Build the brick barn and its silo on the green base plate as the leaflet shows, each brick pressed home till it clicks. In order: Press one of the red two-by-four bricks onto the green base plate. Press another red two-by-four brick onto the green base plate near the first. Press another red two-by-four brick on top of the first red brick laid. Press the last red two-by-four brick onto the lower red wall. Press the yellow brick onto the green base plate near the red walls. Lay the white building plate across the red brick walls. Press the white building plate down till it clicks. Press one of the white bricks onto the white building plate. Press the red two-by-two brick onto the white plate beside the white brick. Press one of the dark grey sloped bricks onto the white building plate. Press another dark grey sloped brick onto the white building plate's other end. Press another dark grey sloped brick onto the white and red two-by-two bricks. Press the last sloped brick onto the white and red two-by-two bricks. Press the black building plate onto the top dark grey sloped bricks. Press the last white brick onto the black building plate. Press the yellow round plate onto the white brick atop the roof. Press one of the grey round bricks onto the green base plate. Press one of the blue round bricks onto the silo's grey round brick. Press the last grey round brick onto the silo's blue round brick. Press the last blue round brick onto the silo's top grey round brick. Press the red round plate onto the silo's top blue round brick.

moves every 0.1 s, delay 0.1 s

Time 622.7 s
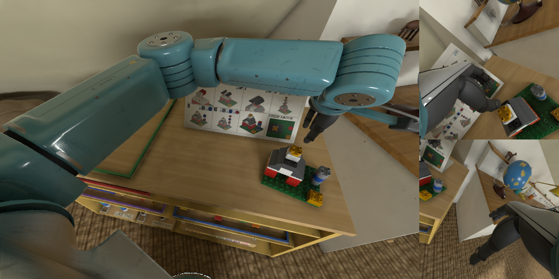C549 R614564247500600500553500585096t515488623i521606624m504606625e615545160 L557572326500600500455501411038t515480624i524427625m506427625e476532327 E532549

L442496534e439501520
L440499531e438502514
L439502528499498501500
L438504526499495501500
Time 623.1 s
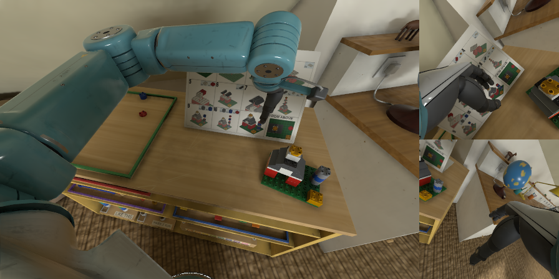C549 R614564247500600500553500585096t515488623i521606624m504606625e615545160 L532571340500600500456500410038t515480624i524427625m506427625e449533334 E532549

L437506524500492501500
L437507523500489500500e441504492
L437508522500487500500e444502488
L437509522500484501500e449503485
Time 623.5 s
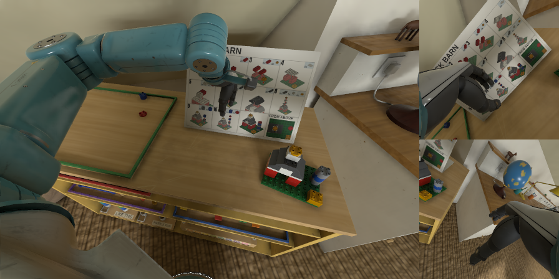C549 R614564247500600500553500585096t515488623i521606624m504606625e615545160 L505574350501600500469501405038t515480624i524427625m506427625e424536331 E532549

L438511524500481501500e456506483
L439510526500478501500e459504481
L439510528500475500500e466502481
L441511532500473500500
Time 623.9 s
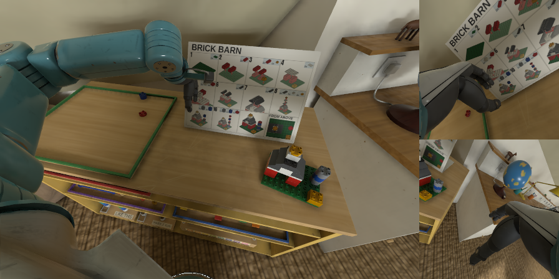C549 R614564247500600500553500585096t515488623i521606624m504606625e615545160 L478578361501600500501500400038t515480624i524427625m506427625e406538323 E532549

L444512535500472501500
L447512539500471501500
L449512542500471500500
L451512545500472500500
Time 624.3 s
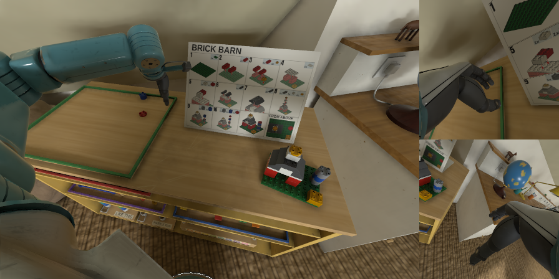C549 R614564247500600500553500585096t515488623i521606624m504606625e615545160 L455584377501600499542499409038t515480624i524427625m506427625e400539319 E532549

L454512547500473501500e510501507
L457514549501476501500e516501511
L459514551501479501500
L462514548501483501500
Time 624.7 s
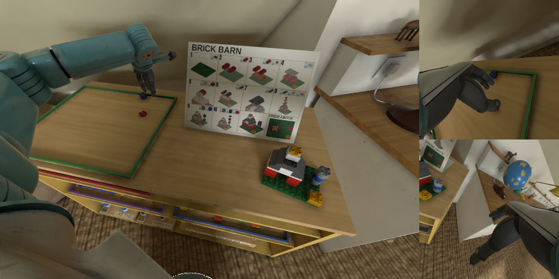C549 R614564247500600500553500585096t515488623i521606624m504606625e615545160 L435589397500600499572499430038t515480624i524427625m506427625e407540323 E532549

L466514544501487500500
L472514536501491500500
L478514528501495501500
L486513519
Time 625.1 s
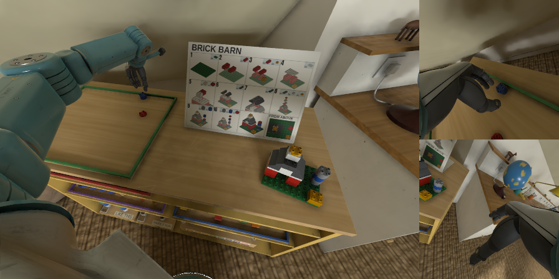C549 R614564247500600500553500585096t515488623i521606624m504606625e615545160 L422595413500600499581499442038t515480624i524427625m506427625e418543329 E532549

L492511511
L497506505
L501502502
hold
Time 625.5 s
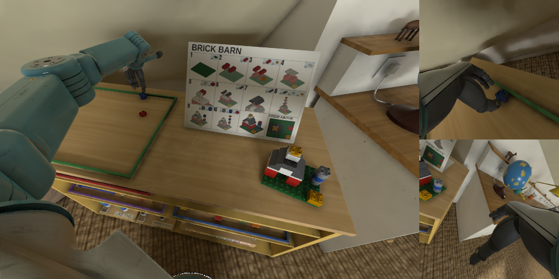C549 R614564247500600500553500585096t515488623i521606624m504606625e615545160 L420598415500600500581500442038t515480624i524427625m506427625e422544330 E532549

hold
hold
L500500500
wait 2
L500505500
L500510500
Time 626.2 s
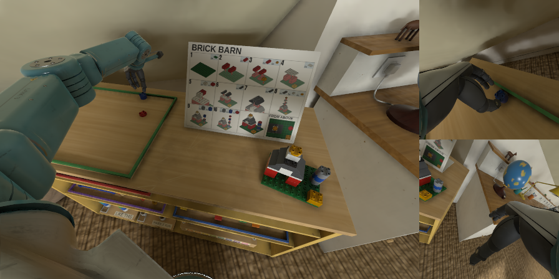C549 R614564247500600500553500585096t515488623i521606624m504606625e615545160 L420598415500600500581500442038t515480624i524427625m506427625e422545330 E532549

L501514500
L501515500
L500514500
L500511500t500498500i500503500m500502500
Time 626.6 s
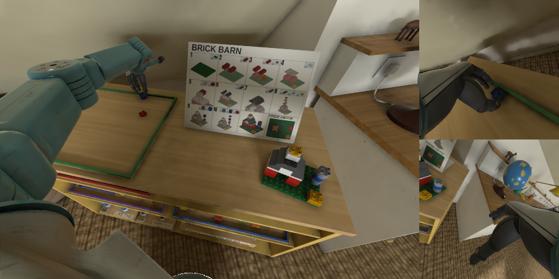C549 R614564247500600500553500585096t515488623i521606624m504606625e615545160 L420604415500600500581500441038t515480624i524427625m506427625e423547330 E532549

L500507500t500496500i500505500m500504500
L500504501i500505500m500504500
Lt500497501i500505500m500504501
Lt500497501i500506500m500504501
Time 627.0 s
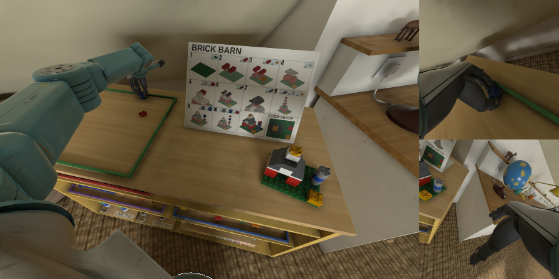C549 R614564247500600500553500585096t515488623i521606624m504606625e615545160 L420606416499600500581501442031t515477624i524430626m506430625e424548330 E532549

Lt500497500i500506500m500505500
Lt500495500i500507500m500506500
L502503499499500499500t500498499i500503499m500501499
Lt501487497i499507498m500505498
